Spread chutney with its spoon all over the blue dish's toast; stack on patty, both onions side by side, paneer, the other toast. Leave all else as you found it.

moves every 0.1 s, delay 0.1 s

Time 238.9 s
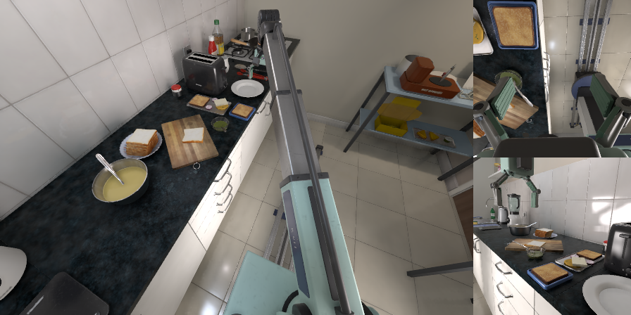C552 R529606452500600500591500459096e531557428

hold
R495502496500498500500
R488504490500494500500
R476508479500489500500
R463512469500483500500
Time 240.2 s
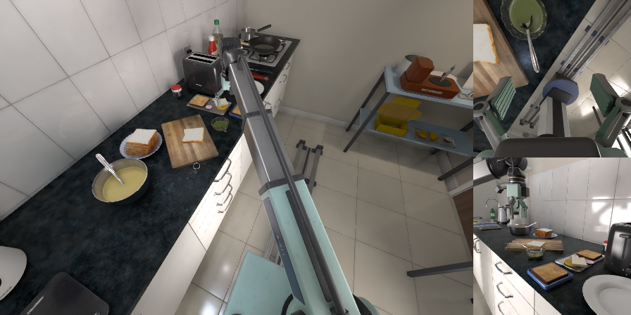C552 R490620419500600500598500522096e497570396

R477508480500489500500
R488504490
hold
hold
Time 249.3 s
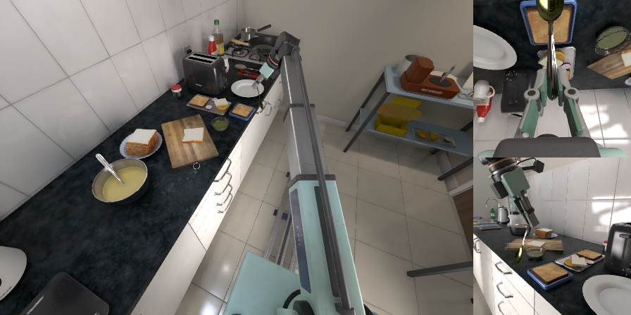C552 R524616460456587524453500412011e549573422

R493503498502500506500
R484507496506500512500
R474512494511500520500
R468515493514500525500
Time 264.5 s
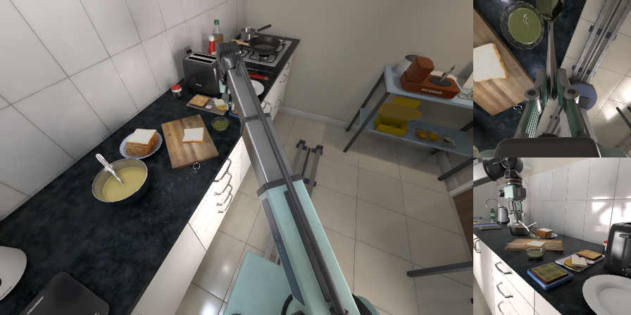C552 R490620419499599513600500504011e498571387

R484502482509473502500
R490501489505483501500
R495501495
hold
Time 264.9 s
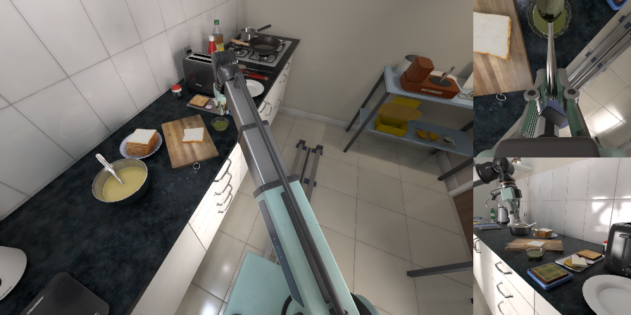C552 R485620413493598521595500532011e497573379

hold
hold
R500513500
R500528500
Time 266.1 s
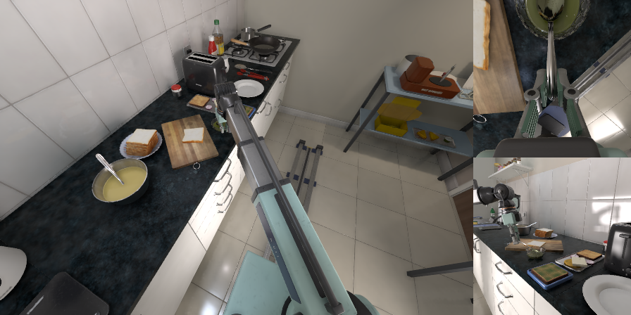C552 R485648413493598521594500534011e497597378

hold
hold
hold
hold
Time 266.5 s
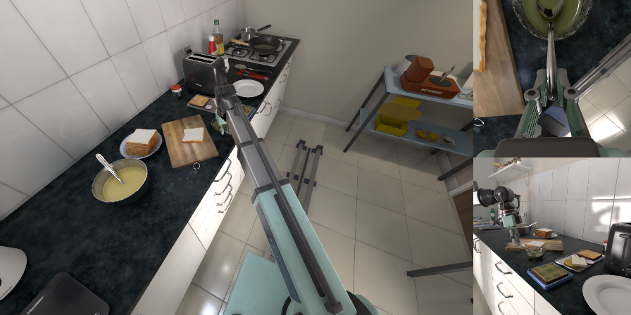C552 R485649413493598521594500534011e497598378

R500500500500499500528
hold
hold
hold
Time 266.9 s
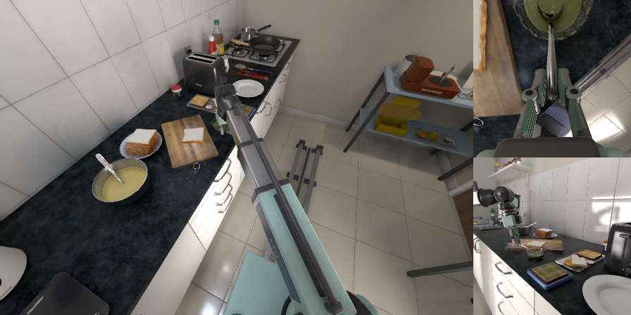C552 R485649413492598521594500535036e497598378

hold
hold
hold
hold
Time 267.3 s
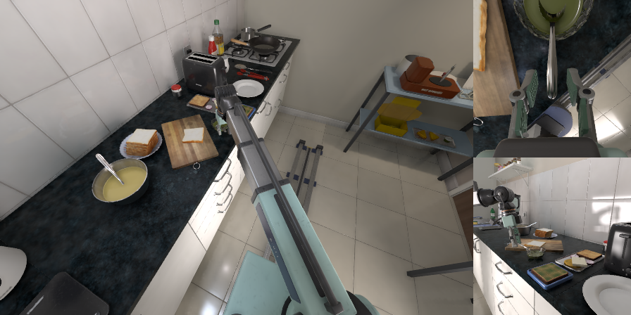C552 R485649413492598521594500535040e498598378

R500489500
R499477501500498500525
R490469503499489500500
R480470506497477499500
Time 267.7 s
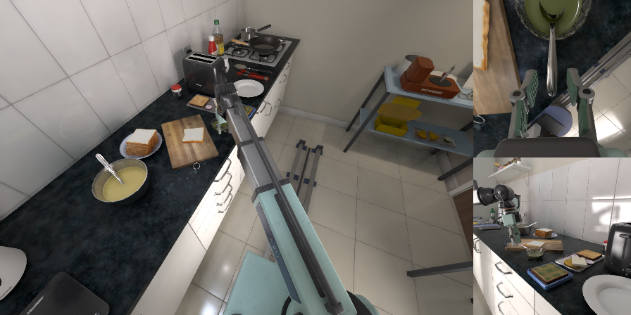C552 R485645413492598521593500536041e497593378

R471481508496467497500
R467492510496461496500
R465501510496459496500
R465504510496459496500
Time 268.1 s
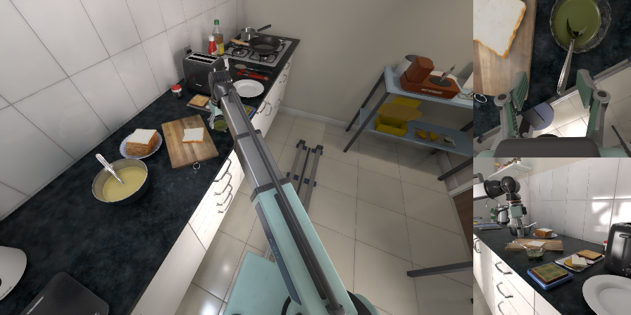C552 R475639415489599513574499568065e489588387

R465505510496459495500
R465504510497459495500
R465505510498458495500
R465505510498458494500
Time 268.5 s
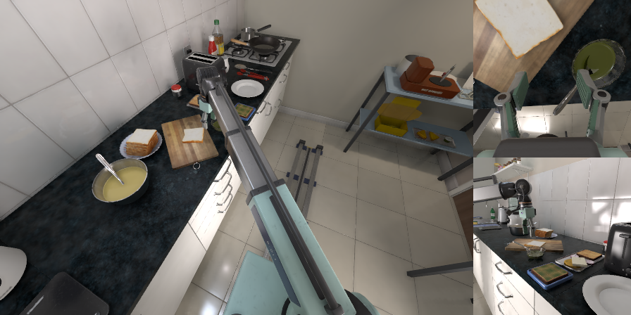C552 R463640419491600504534500594065e477589395

R466505510499458494500
R466504510500460494500
R471504509501465495500
R477503507501472496500
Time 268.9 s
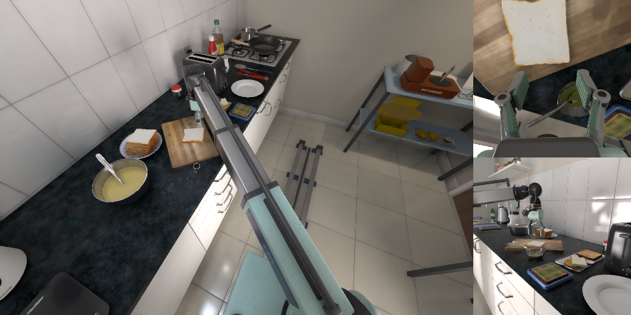C552 R452642422497600500486500599065e463589401

R486502504501483498500
hold
hold
hold
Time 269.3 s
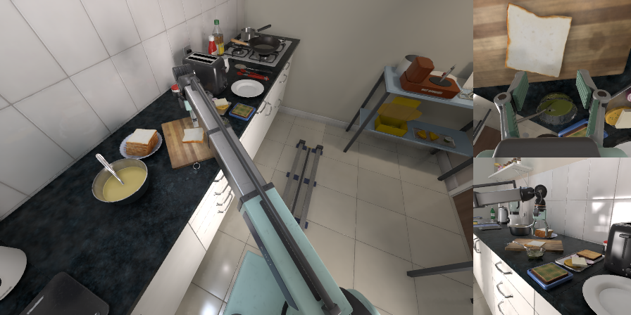C552 R447642424500600500467500594065e459590402

hold
B503500500
B511500500
B523500500
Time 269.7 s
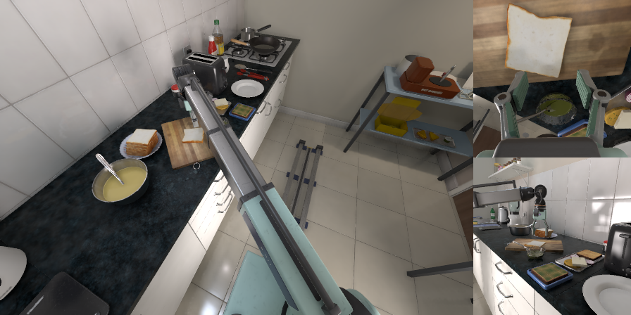C552 R447642424500600500467500594065e459590403

B536500500
B546499499
B554499499
B560500500
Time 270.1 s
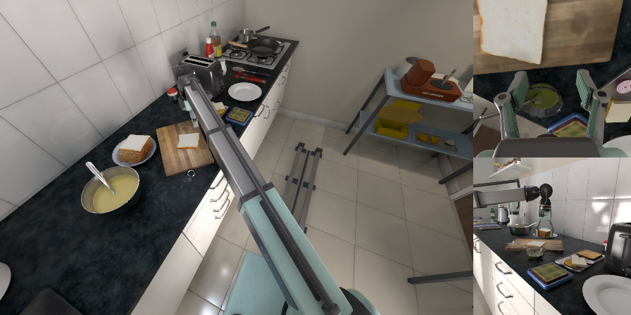C552 R447642424500600500467500594065e460590405

B564500500
R500500501 B565500500
B564500499
B560499499
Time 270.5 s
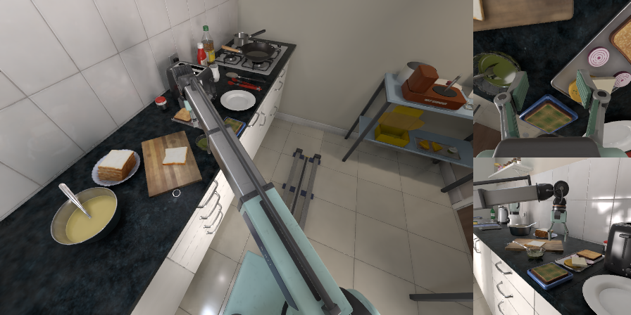C552 R447642424500600500467500594065e460590405

B554499500
B545500500
B535500500
B523500500
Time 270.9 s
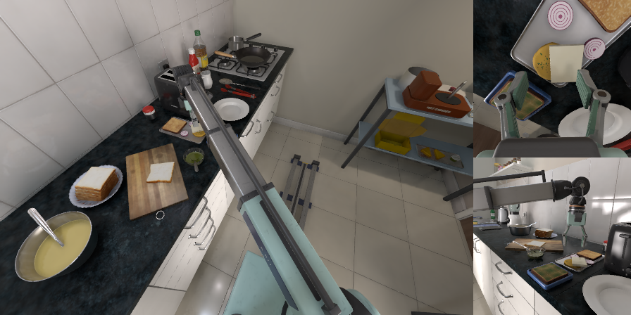C552 R447643424500600500467500594065e460590403

B511500500
hold
hold
hold
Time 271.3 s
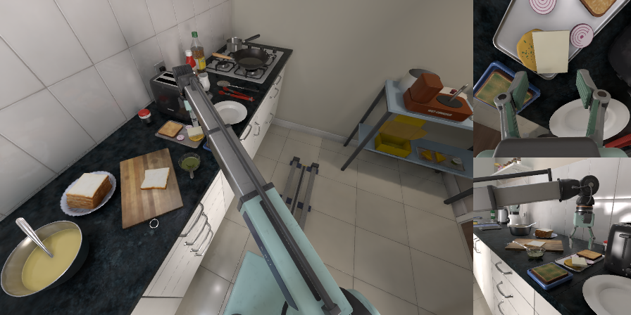C552 R447642424500600500467500594065e459590402

hold
hold
R498511500
R497522500
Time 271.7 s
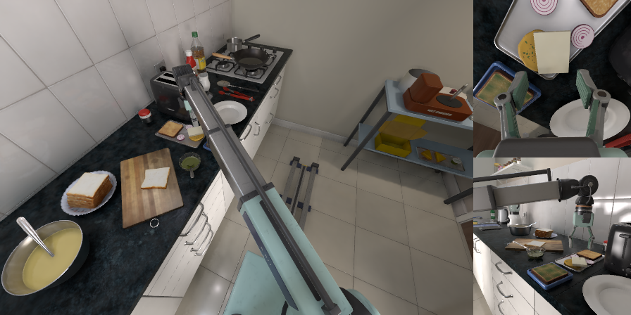C552 R447642424500600500467500594065e459590402

R495532499500501500500
R495535499
R497532499
R498526500
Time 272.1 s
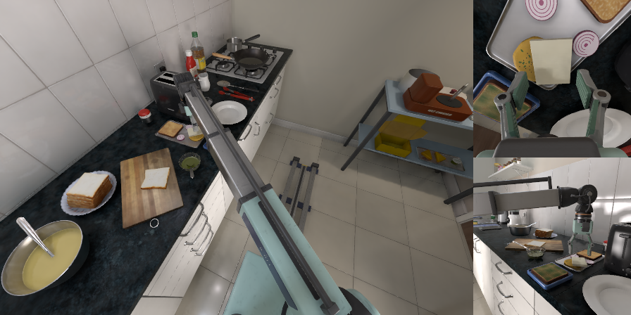C552 R446652423500600500467500595065e457600401

R500517500
hold
hold
R500500500500500500490
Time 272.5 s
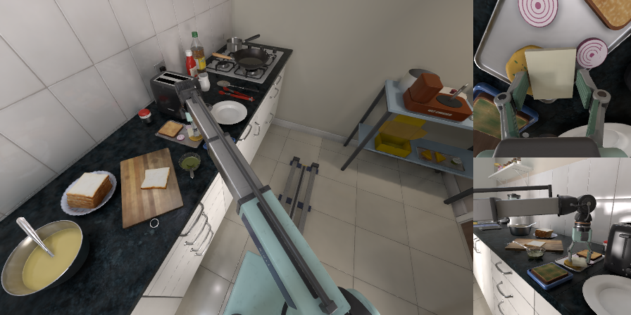C552 R445658423500600500468500595065e457604401

hold
hold
hold
R500501500500500500497
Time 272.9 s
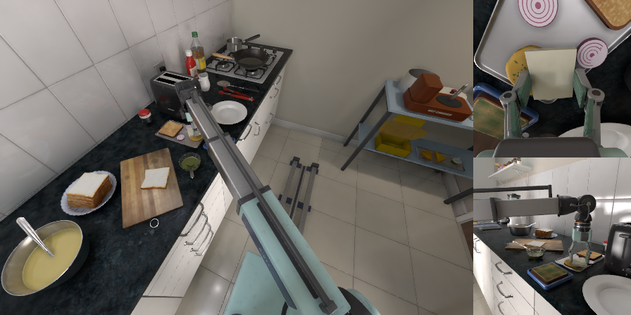C552 R445658423500600500468500595055e457604401

hold
hold
R497494501
R492487502499501500500
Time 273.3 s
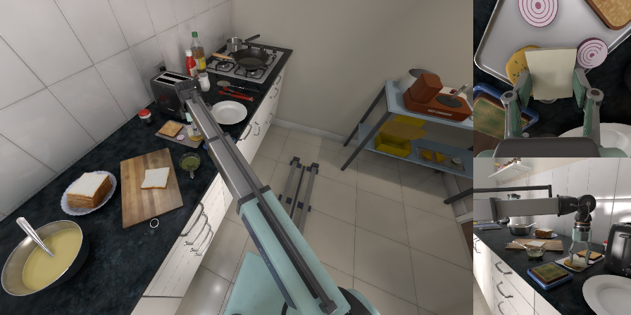C552 R445658423500600500468500595054e457603401

R479485504500507500500
R465487506500516500500
R452492507500527500500
R445496508500535500500
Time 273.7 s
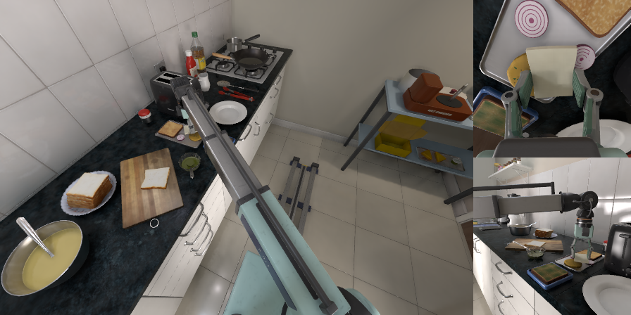C552 R438654425500600500478500598053e448599404

R445499508500539500500
R448500508500539500500
R458500506500533500500
R468500505500524500500
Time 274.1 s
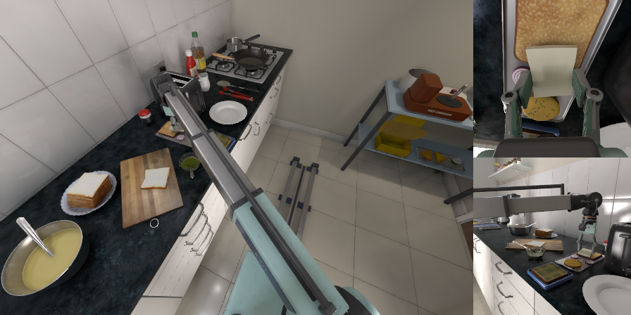C552 R420653428500600500522500598053e432599407

R482500503500514500500
hold
hold
hold
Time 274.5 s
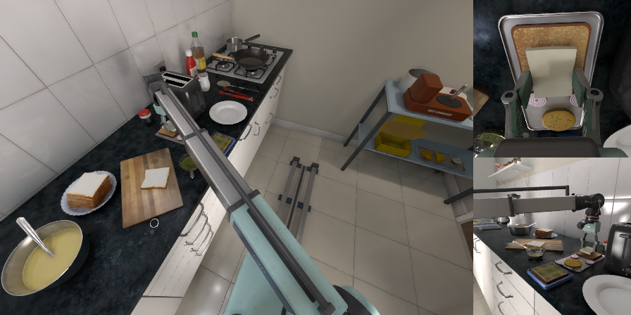C552 R413653429500600500538500593053e427599408

hold
hold
R500505500
R500510500
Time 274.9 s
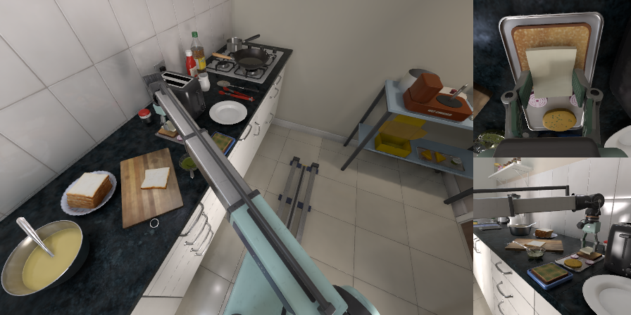C552 R413653429500600500538500593053e427599408

R500513500
R500512500
R500508500
hold
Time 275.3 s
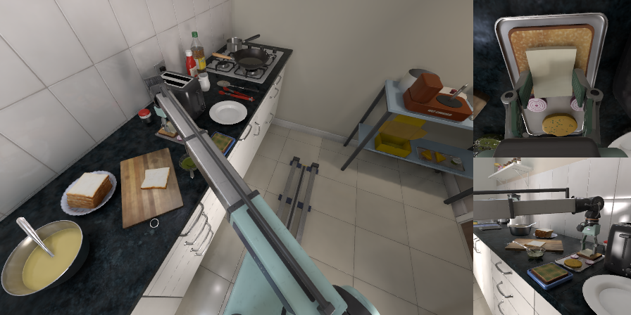C552 R413657429500600500538500593053e427603408

hold
hold
R500501499500500500511
hold
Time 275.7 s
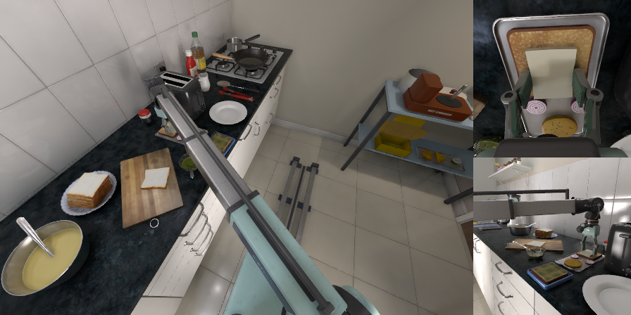C552 R413657429500600500538500593054e427603408

hold
R500501500
hold
hold
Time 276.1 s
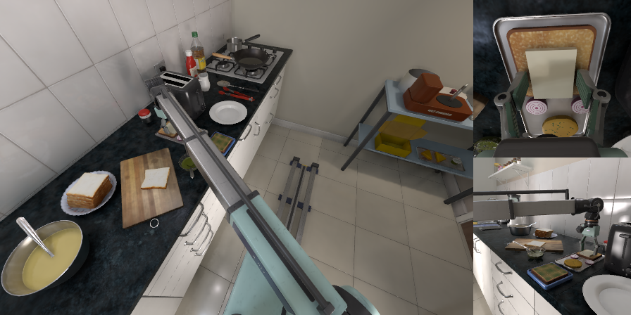C552 R413658428500600500538500593065e427603408

hold
hold
R502487500
R507476498500501500523
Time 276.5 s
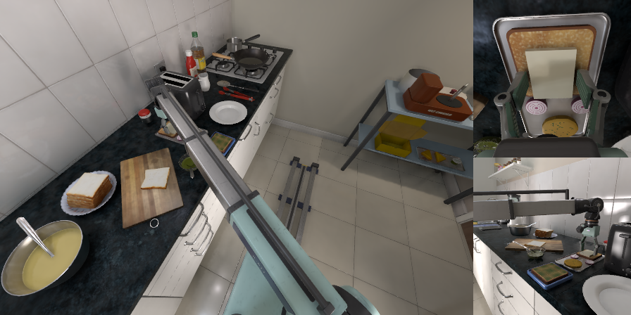C552 R413658428500600500538500593065e427603408

R529473491
R552480484500502500500
R572490478500502500500
R577497477500502500500
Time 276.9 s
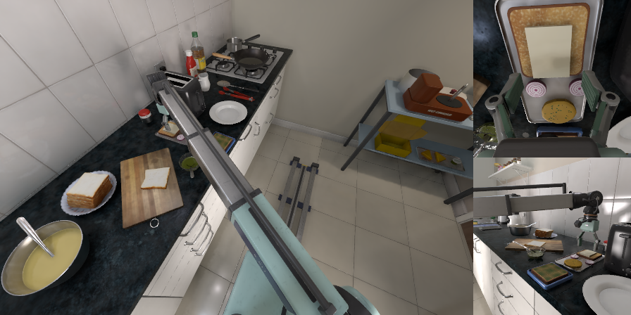C552 R424650425500600500539500592088e441596403

R567500479500502500500
R551501484
R530500491
hold
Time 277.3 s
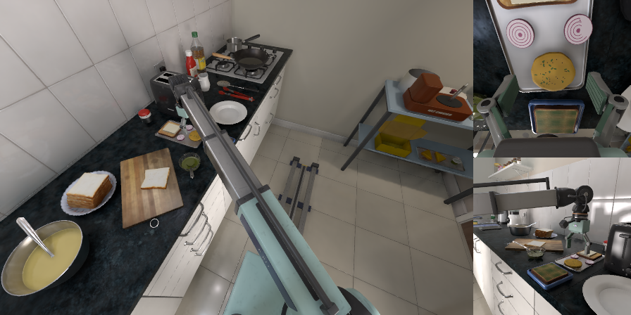C552 R446650419500600500541500591088e459596396

R504500499
hold
hold
hold
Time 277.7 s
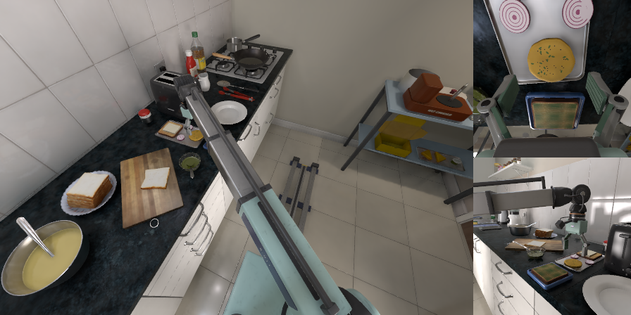C552 R448650418500600500541500591088e460596396

R500509500
R500518500
R500525499
R500527499
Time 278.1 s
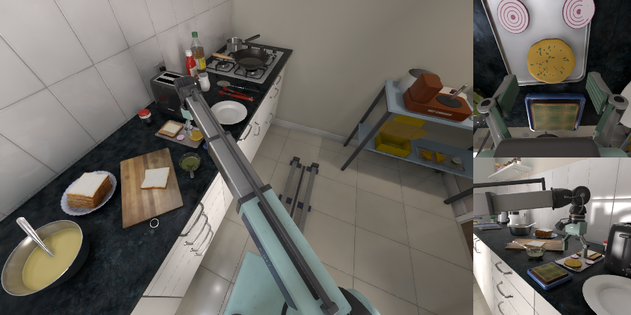C552 R448652418500600500541500591088e459598396

R500525499
R500521500
R500514500
hold
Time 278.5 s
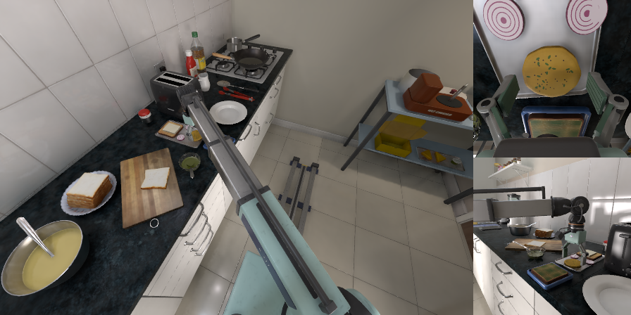C552 R448661418500600500541500591088e460607396

hold
R500500500500500500486
hold
hold
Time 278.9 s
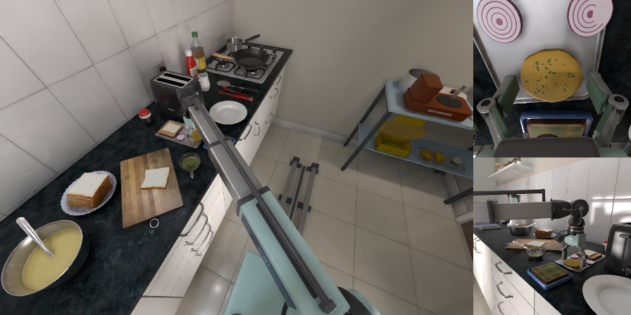C552 R448662418500600500541500591088e460607396

hold
hold
hold
hold
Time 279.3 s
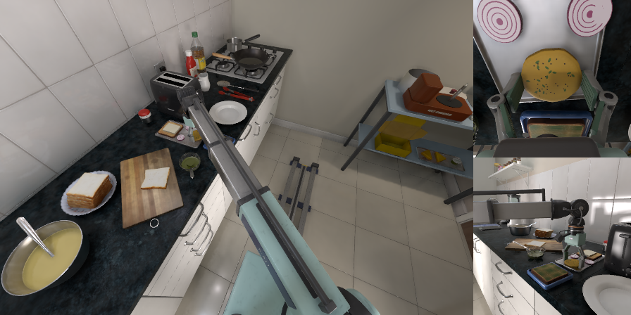C552 R448662418500600500541500591074e460607396

hold
R499493500
R500486500
R508476496
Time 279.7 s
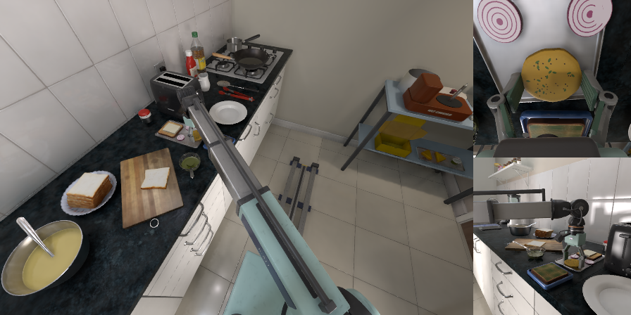C552 R448661418500600500541500591074e459606396

R521471492500501500500
R540475484500502500500
R555483478500503500500
R561492474500503500500
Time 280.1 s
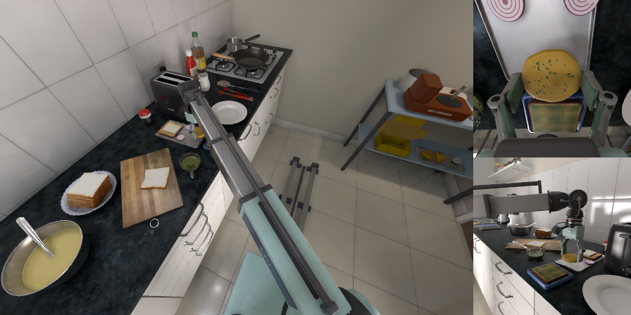C552 R456652415500600500542500591074e470599391

R559497475500503500500
R548499480
R536500486499502500500
R520500492
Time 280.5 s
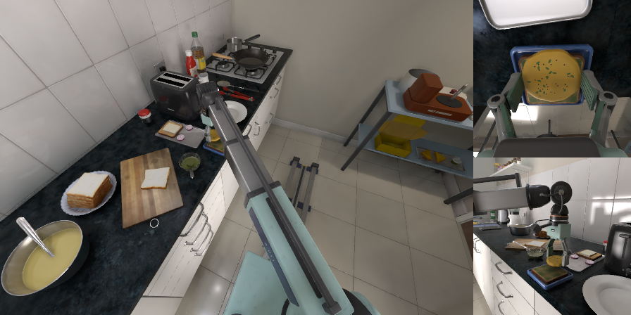C552 R475651407500600500545500589074e486598383

hold
hold
hold
hold
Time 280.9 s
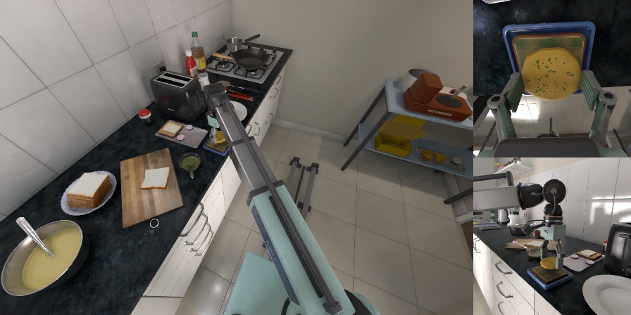C552 R478651405500600500546501589074e488598383

R500508498
R501515497
R501519497
R501517498
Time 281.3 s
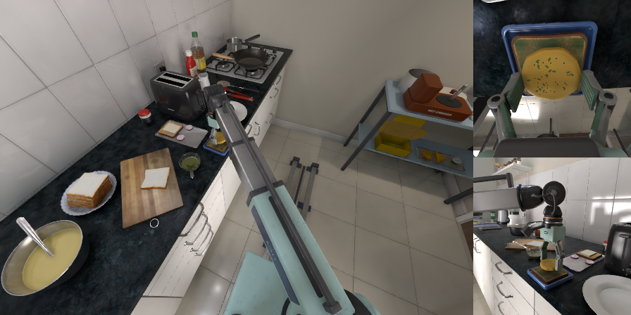C552 R478654405500600499546501589074e488602382

R500511499
hold
hold
hold
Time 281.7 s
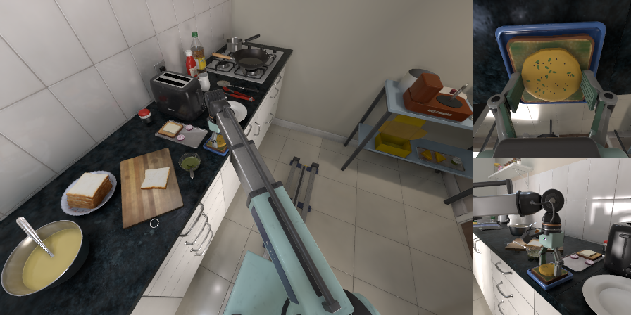C552 R478658404500600500546500589074e488604382

hold
hold
hold
hold
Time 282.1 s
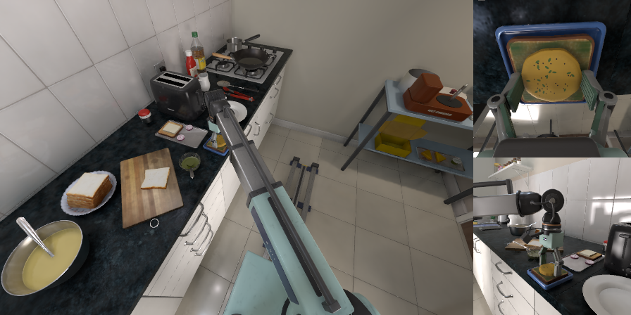C552 R478658404500600500546500589074e488604382

R500500499500500500513
hold
hold
hold
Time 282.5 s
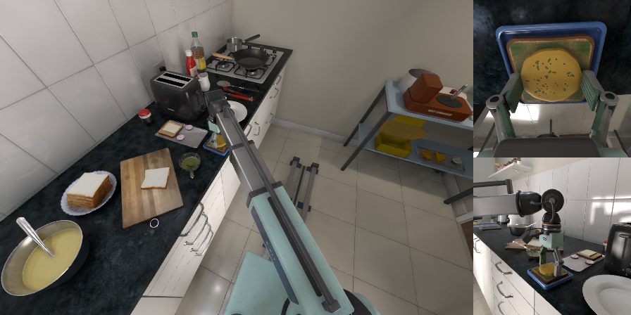C552 R478658404500600500546500589088e488604381

hold
hold
hold
hold
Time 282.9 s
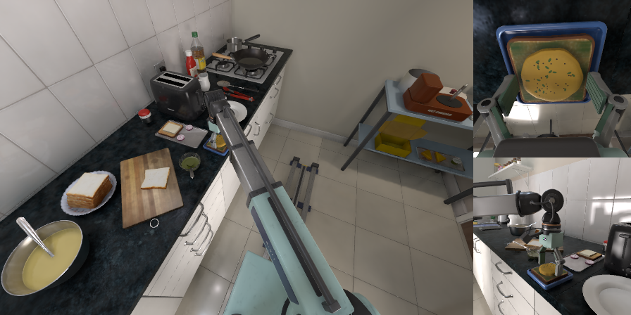C552 R478658404500600500546500589087e488604381

R499491501
R496481501500500500460
R482473504500499500500
R464473508500498500500
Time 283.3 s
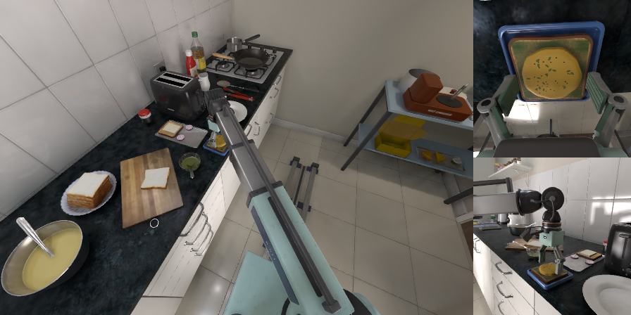C552 R478654404500600500546500589087e486600382

R446481512500497500500
R435490514500496500500
R429497515500496500500
R427499516500496500500
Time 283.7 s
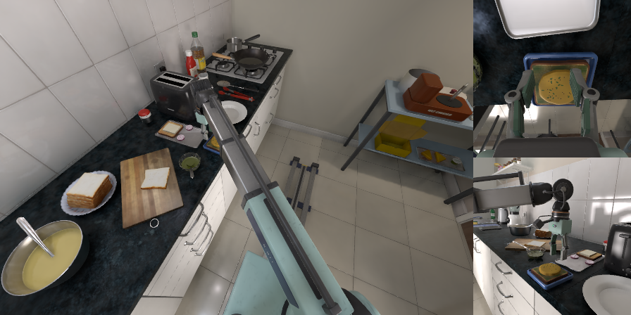C552 R460648408500600500543500590047e468595387

R429500515500496500500
R433500514
R445500512500497501500
R458500509
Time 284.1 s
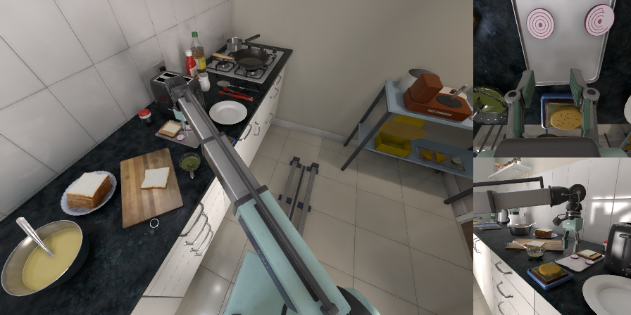C552 R436648413501600500539500592047e447595393

R476500505
hold
hold
hold
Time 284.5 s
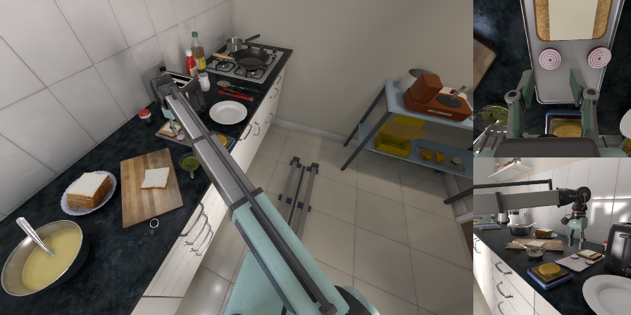C552 R428648415500600500538500593047e442595395

R500509500
R499517500
R498524499
R498525499
